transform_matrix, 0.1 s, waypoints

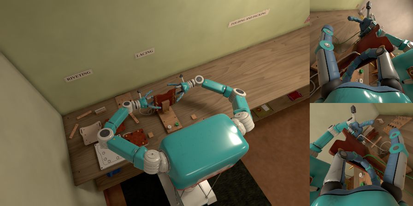R 492 -63 212, 3 99 -14, -1 -14 -99, 0, tips 0 -6 111, 79 0 120, 0 7 112, -79 0 121. L 492 71 212, -1 -99 -14, 0 -14 99, 0, tips 0 6 111, 79 0 120, 0 -7 111, -80 0 120. Base. Camera -244 330 1379, 51 -17 -84, -40 -92 -5
right matrix: 1.000 -0.006 0.028 0.492 -0.029 -0.139 0.990 -0.063 -0.002 -0.990 -0.139 0.212; gripper: 0.000; thumb: 0.000 -0.006 0.111; index: 0.079 0.000 0.120; middle: 0.000 0.007 0.112; ring: -0.079 0.000 0.121
left matrix: 1.000 -0.002 -0.005 0.492 -0.006 -0.141 -0.990 0.071 0.001 0.990 -0.141 0.212; gripper: 0.000; thumb: 0.000 0.006 0.111; index: 0.079 0.000 0.120; middle: 0.000 -0.007 0.111; ring: -0.080 0.000 0.120
base: 0.000 0.000 0.000

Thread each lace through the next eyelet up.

right matrix: 1.000 -0.004 0.023 0.492 -0.023 -0.139 0.990 -0.063 -0.001 -0.990 -0.139 0.213; thumb: 0.000 -0.002 0.108; middle: 0.000 0.001 0.108
left matrix: 1.000 -0.004 -0.017 0.492 -0.017 -0.138 -0.990 0.071 0.001 0.990 -0.138 0.213; thumb: 0.000 0.003 0.108; index: 0.080 0.000 0.120; middle: 0.000 -0.001 0.107
